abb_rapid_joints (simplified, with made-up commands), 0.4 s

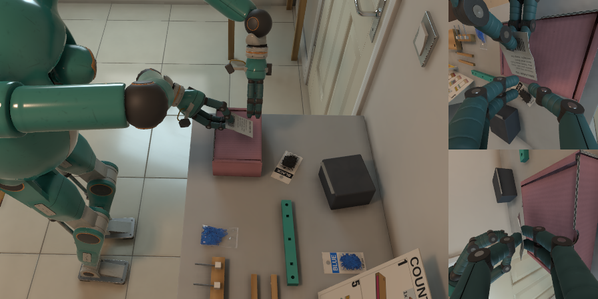R joints 105 22 -110 106 30 -90 -48, 524 2 128, 86 -10 -50, -49 5 -87, 0, tips 0 -9 145, 12 4 146, -12 5 146. L joints 90 39 -79 60 121 -61 -62, 596 29 138, -2 -57 -82, 1 82 -57, 13, tips 0 16 146, 12 -14 147, -12 -15 147. Torso joints 466. Base. Camera 543 -802 1073, -2 60 -80, 100 3 0
T_ROB_R: MoveAbsJ [104.9,21.8,-109.8,106.2,29.6,-89.9,-48.1], v10, fine, tool0;
T_ROB_R: g_MoveTo 0.0;
T_ROB_R: Set_thumb [0.0,-9.0,144.9];
T_ROB_R: Set_index [11.5,3.9,146.2];
T_ROB_R: Set_middle [-11.5,4.7,146.0];
T_ROB_L: MoveAbsJ [90.3,39.2,-78.5,59.7,121.2,-60.9,-62.3], v10, fine, tool0;
T_ROB_L: g_MoveTo 13.4;
T_ROB_L: Set_thumb [0.0,16.0,145.6];
T_ROB_L: Set_index [11.5,-14.4,146.9];
T_ROB_L: Set_middle [-11.5,-14.7,147.0];
Set_torso [466.4];
Set_base [0.0,0.0,0.0];

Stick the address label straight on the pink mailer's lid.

T_ROB_R: MoveAbsJ [104.1,22.5,-108.8,105.6,31.4,-87.3,-49.3], v30, fine, tool0;
T_ROB_R: Set_thumb [0.0,-1.8,141.7];
T_ROB_R: Set_index [11.5,-0.8,144.4];
T_ROB_R: Set_middle [-11.5,-0.2,143.8];
T_ROB_L: MoveAbsJ [89.6,37.9,-79.0,60.9,119.9,-58.8,-60.6], v60, fine, tool0;
T_ROB_L: g_MoveTo 13.8;
T_ROB_L: Set_thumb [0.0,16.8,145.3];
T_ROB_L: Set_index [11.5,-14.8,147.3];
T_ROB_L: Set_middle [-11.5,-14.5,147.0];
